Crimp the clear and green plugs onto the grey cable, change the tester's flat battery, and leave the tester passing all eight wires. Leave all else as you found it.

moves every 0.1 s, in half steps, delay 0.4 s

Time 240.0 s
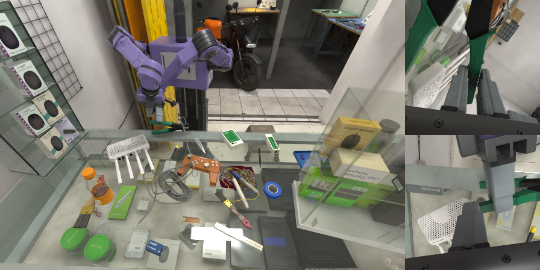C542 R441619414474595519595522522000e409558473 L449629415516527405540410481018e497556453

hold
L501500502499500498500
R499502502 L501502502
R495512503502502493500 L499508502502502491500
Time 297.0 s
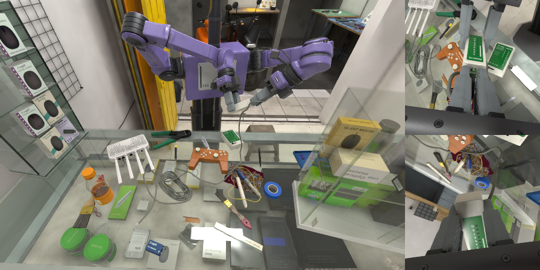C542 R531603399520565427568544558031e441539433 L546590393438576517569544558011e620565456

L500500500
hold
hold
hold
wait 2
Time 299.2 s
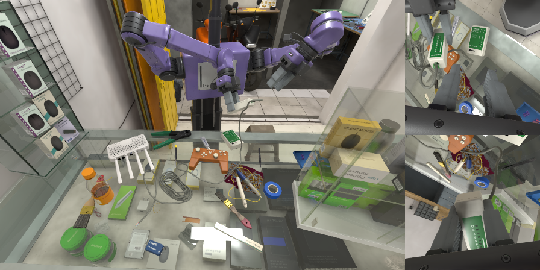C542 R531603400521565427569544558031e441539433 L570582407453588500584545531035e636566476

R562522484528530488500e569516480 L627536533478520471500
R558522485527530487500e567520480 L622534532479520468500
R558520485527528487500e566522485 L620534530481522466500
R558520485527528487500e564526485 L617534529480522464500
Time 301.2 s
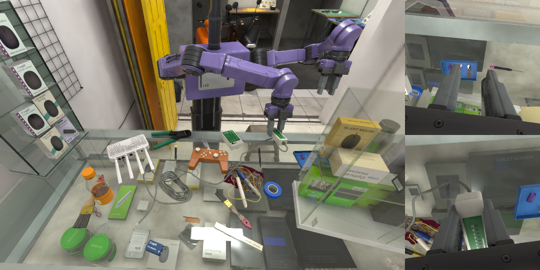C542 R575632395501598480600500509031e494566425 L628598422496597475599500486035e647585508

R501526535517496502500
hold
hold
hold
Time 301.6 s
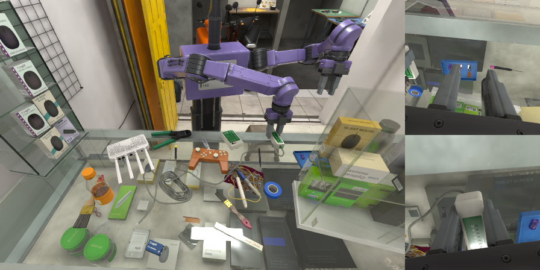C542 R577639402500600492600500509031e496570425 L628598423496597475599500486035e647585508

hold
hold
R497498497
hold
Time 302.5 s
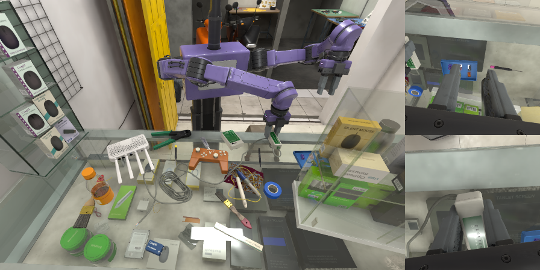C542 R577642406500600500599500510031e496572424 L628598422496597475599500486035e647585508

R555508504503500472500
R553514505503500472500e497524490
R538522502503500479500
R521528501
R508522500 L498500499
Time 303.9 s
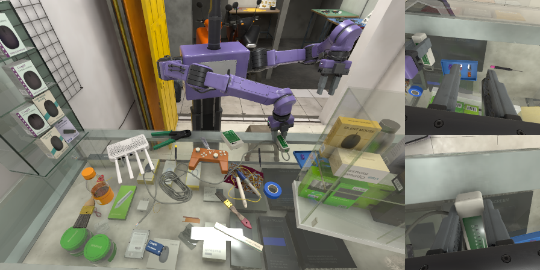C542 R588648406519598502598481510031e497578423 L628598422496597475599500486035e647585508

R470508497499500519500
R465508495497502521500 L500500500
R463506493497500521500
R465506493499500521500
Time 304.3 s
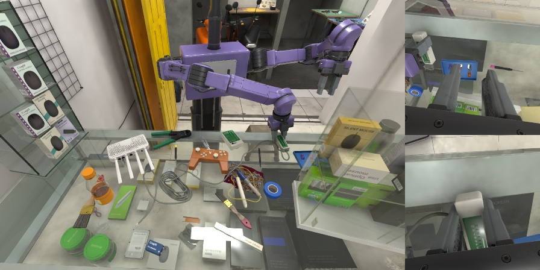C542 R588649407517599502598483510031e498578423 L628598422496597475599500486035e647585508

R476506494500500515500
hold
R496504499
hold
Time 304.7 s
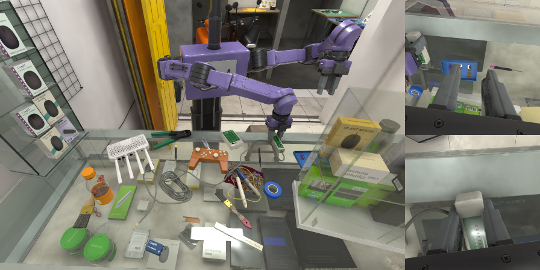C542 R582649407504600500599496510031e499577425 L628598423496597475599500486035e647585508

hold
R498504501500500500515
hold
hold
hold
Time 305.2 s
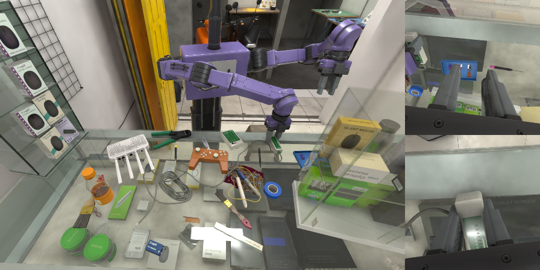C542 R580650406500600500599500510031e500578426 L628598423496597475599500486035e647585508

hold
hold
R498468499e493490498
R498432499500500500515e490474501
R488408495499502498500
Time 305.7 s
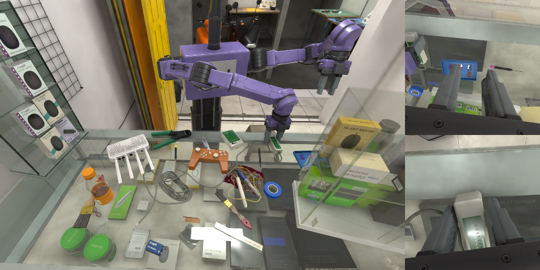C542 R580650406499600500599501510045e500578426 L628598422496597475599500486035e647585508

R475414492
R447438479500506500500
R423462468502510499500e425460468
R398486457502512499500e404466459
R383498450502514499500e392472460
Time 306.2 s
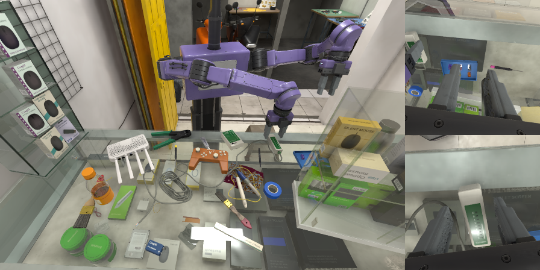C542 R580640406500600500599500510060e499574426 L628598422496597475599500486035e647585508

R374504446501514502500e388476467
R373504449501516502500e390480473
R373506449501516502500e389486480
R373506449501516502500e391490487
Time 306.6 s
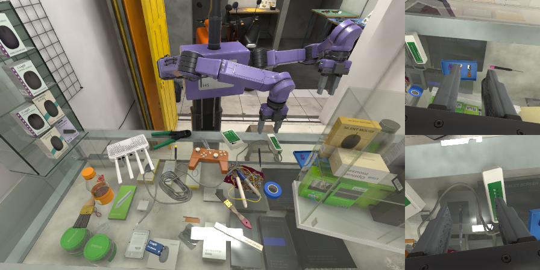C542 R565632400500600500600500504060e481564419 L628598422496597475599500486035e647586508

R372506447501514502500e393496495
R372506447501514502500e397500500
R372506447501514502500e400504506
R372506447501516502500e405508508
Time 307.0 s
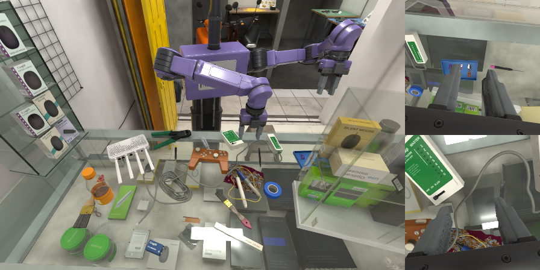C542 R545632392500600500600500496060e466561415 L628598422496597475599500486035e647585508

R372506447501516502500e408510514
R373506449500514500500e411512517
R373506449500514500500e418514519
R380506451501514502500e429516521
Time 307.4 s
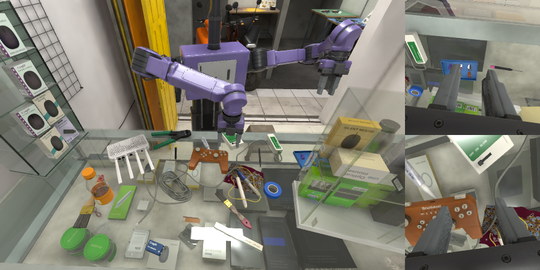C542 R523633382500600500599500487060e447561415 L628598422496597475599500486035e647585508

R419502466501510502500
R460502484
hold
R502500501
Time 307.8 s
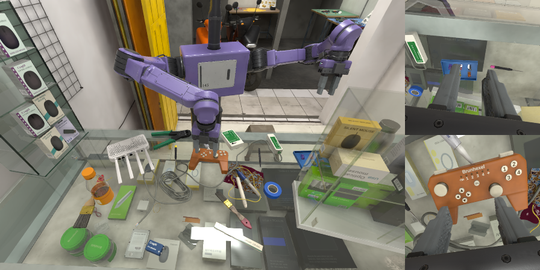C542 R500634373500600500598499478060e431563418 L628598422496597475599500486035e647585508

hold
hold
hold
R498522501500506500486
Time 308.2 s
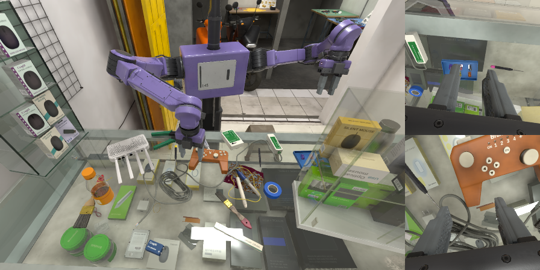C542 R489635368500600500596500474060e425565420 L627598422496597475599500486035e647585508

R498542501500512500500
R498556501500512500500
R500552500500508500500
R500546500e500520492
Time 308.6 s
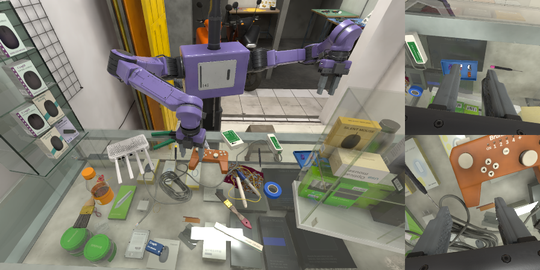C542 R489635368500600500596500474060e425565420 L628598422496597475599500486035e647585508

R498540501e498522492
R498524501
hold
hold
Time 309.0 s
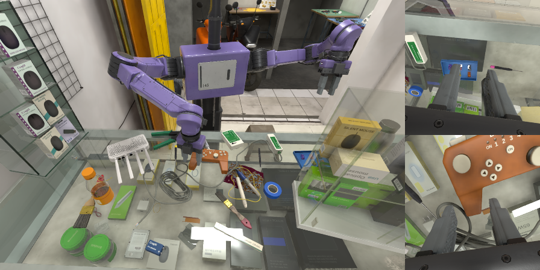C542 R489643368500600500595500468046e426567419 L628598422496597475599500486035e647585508

R500500500
hold
R500500500500500500497
R500500500
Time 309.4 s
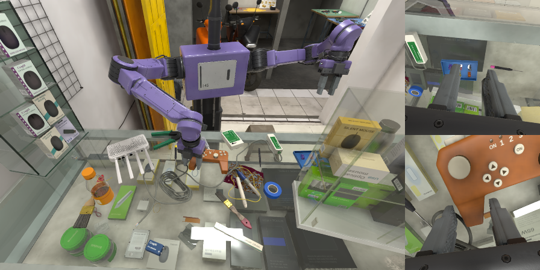C542 R489648368500600500595500467046e425570417 L628598422496597475599500486035e647585508

R500500500500500500497
hold
R500500500500500500497
hold
R500500500500500500497
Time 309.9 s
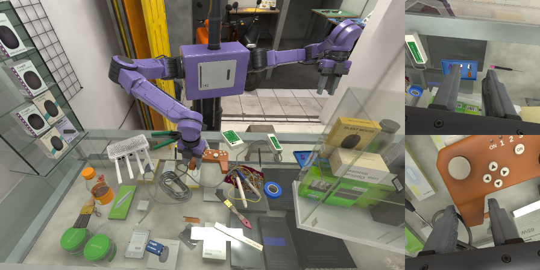C542 R489648368500600500595500467040e425570417 L628598422496597475599500486035e647585508

hold
R500500500500500500497
hold
R500500500500500500497
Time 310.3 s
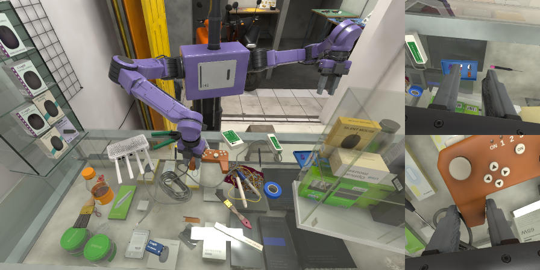C542 R489648368500600500595500467035e425570417 L628598422496597475599500486035e647585508

hold
R500500500500500500497
hold
hold
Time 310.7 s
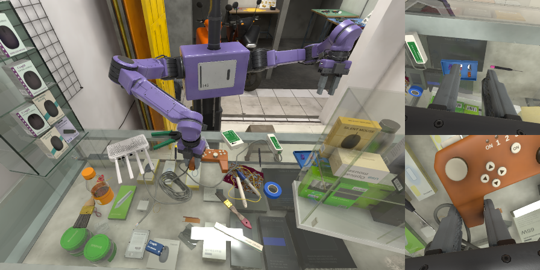C542 R489648368500600500594500467032e426570417 L628598422496597475599500486035e647585508

hold
hold
hold
R501500502
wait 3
R492500492500504500500
R483500484500506500500
R477500477500508500500
R475500476500510500500
R474500474500510500500
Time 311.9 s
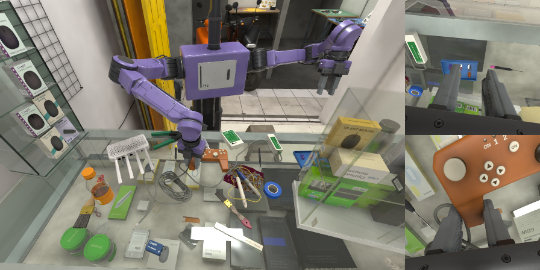C542 R489648368499600500594500467032e426570417 L628598422496597475599500486035e647585508

R476500473500510500500
R477500475500510500500
R479500476500508500500
R485500483500506500500
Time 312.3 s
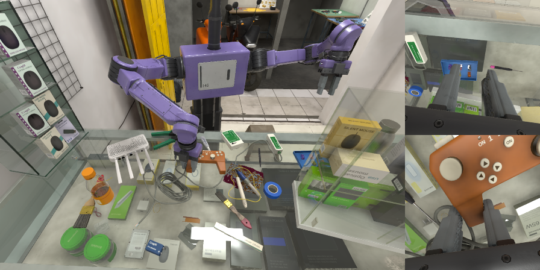C542 R485648364500600500592500461032e425570418 L628598422496597475599500486035e647585508

R492500492
R498500499498502501497
hold
R500500500
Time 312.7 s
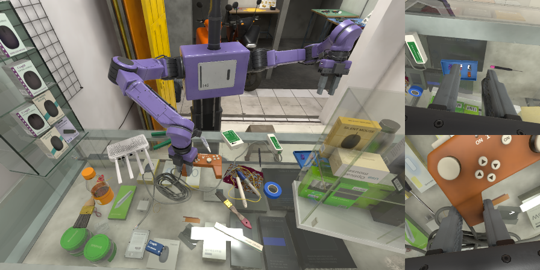C542 R482648360500600500590500457031e425571417 L628598422496597475599500486035e647585508

hold
hold
R500500500500500500500
hold
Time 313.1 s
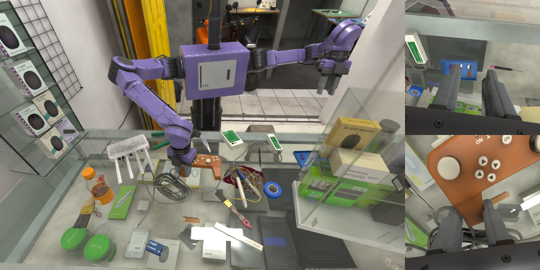C542 R481648360500600500590500456031e425571418 L628598422496597475599500486035e647585508

hold
hold
R500500500500500500515
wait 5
R500464500e495492505
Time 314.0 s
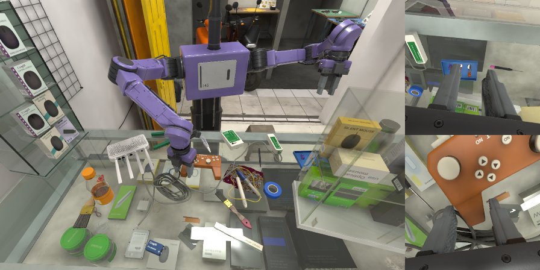C542 R481648360500600500590500456046e425571417 L628598422496597475599500486035e647585508

R496430501500502500500e491478513
R479412508500508500500e479470522
R457424516500514500500
R424450526500524500500
R400470535500534500500
R381484542502540499500e410508567
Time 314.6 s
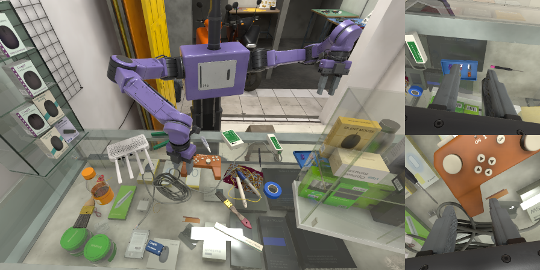C542 R480639360500600500589500455046e423568419 L628598422496597475599500486035e647585508

R373488544502544499500e410520573
R371488544502544501500e413532577
R373488546501544502500
R375488545501544502500
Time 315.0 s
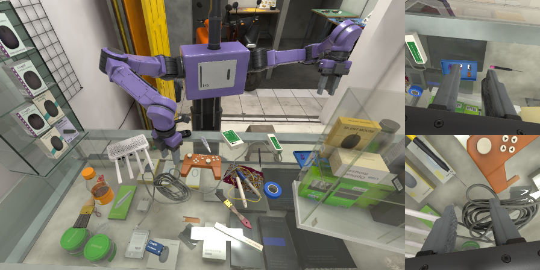C542 R467632364500600499582499442046e415565426 L628598422496597475599500486035e647585508

R377492545501542502500
R380494540502540501500
R385498534502538501504
R387500528502538501500
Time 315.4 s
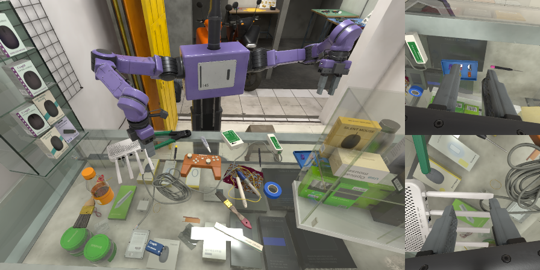C542 R444629372500600499563499422046e398570440 L628598422496597475599500486035e647585508

R388504521502538501500
R386508516502536501500e484572535
R385512512501536502500e489552530
R384516506501536502500
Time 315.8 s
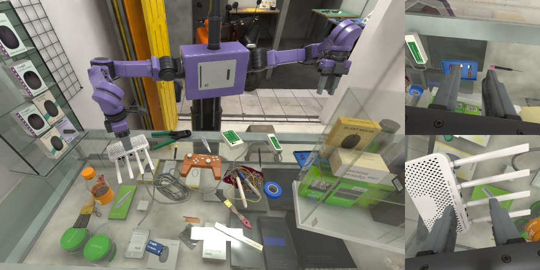C542 R423628379501600499542499409050e388582453 L628598422496597475599500486035e647585508

R385520501501534502500
R390520498501532502500
R392520497501532502500
R394520497501532502500
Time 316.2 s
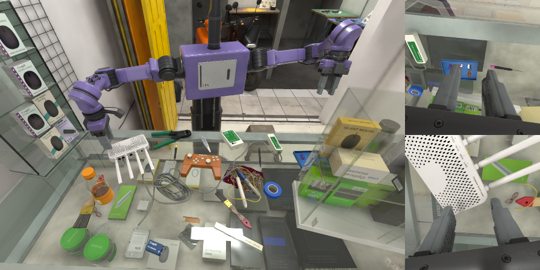C542 R400630382501600500518500402050e384597461 L628598422496597475599500486035e647585508

R393520495501530502500
R395520495501530502500
R401518495501528502500
R431514497501520502500
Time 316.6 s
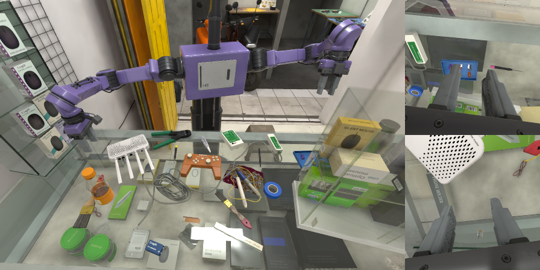C542 R383633381501600500501500400050e384599463 L628598422496597475599500486035e647585508

R465506499
R490502501499504502500
R498498501
hold
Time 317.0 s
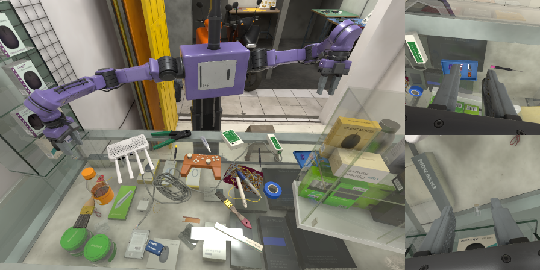C542 R366637381501600500483501402050e384597461 L628598422496597475599500486035e647585508

R500502500500500500470
R499518498500504500500
R501534498500508500500
R501546498500510500500
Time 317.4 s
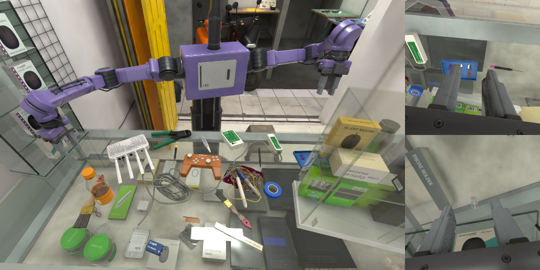C542 R363637381500600500480500402050e384596461 L628598422496597475599500486035e647585508

R501548498500508500500
R499546498500506500500
R500542500
R500534500
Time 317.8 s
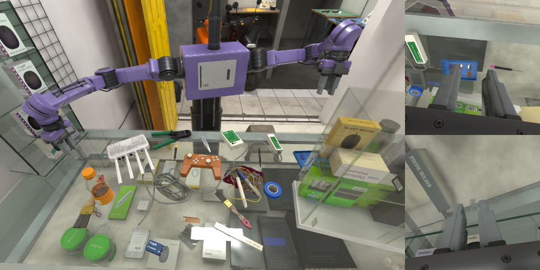C542 R363642380500600500476500403020e384597461 L628598422496597475599500486035e647585508

R501526502
R500514500
R500506500
hold
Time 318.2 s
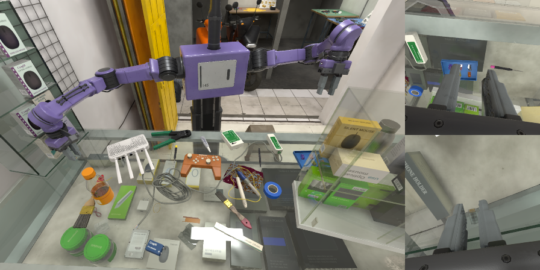C542 R363649380500600500474500404020e384597461 L628598422496597475599500486035e647585508

hold
R500506500500500500480
hold
hold
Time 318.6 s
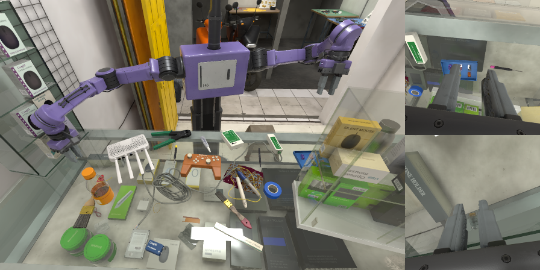C542 R363651380500600500474500404020e384598461 L628598423496597475599500486035e647585508

hold
hold
hold
R523476500500492500500 L482500494502522493500
R548450500501482502500 L464500489505546488500
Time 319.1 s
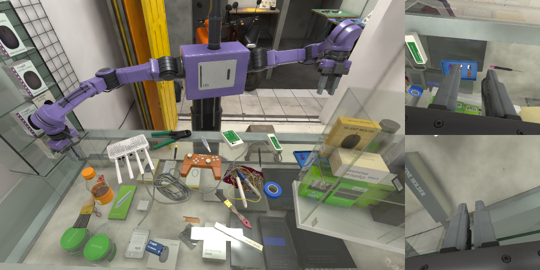C542 R363651380500600500474500404011e384598461 L628598423496597475599500486035e647585508

R568434501501464502500 L446500485506564484500
R575442503501450504500 L438500485508570483516
R586448504501442504500 L429502483508572483500
R594452504501438504500 L420500480509572485500
R604456504501438504500 L413500477509572487500
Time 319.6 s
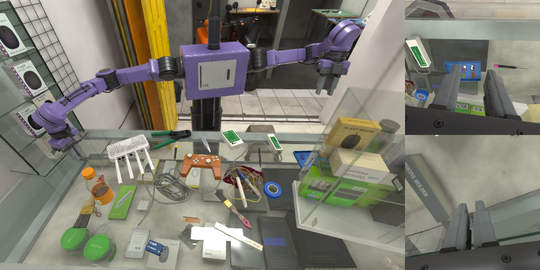C542 R367647380500600500478499402011e384599462 L625598422496597477597497475035e647584506

R613458503501438502500 L408500474507572488500e481476428
R619460504501440502500 L408500474508572490500e478480425
R621462505499442502500 L408502474508572492500
R623464505499444502500 L411500476511572493500
